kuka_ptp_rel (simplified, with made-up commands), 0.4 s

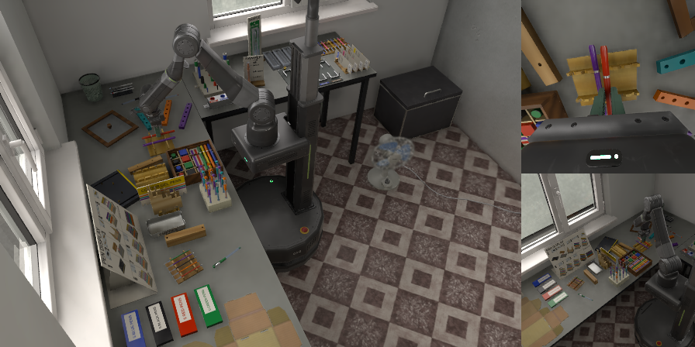R joints 23 47 90 -1 43 -16, 486 -259 63, 0 -1 -100, -11 -99 1, 10. Torso joints 415. Base. Camera 735 1463 1514, -28 -63 -72, -90 43 -2

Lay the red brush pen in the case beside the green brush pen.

PTP_REL {A1 -6.02, A2 -5.75, A3 7.91, A4 -6.79, A5 -1.30, A6 26.86}
GRIP(7.8)
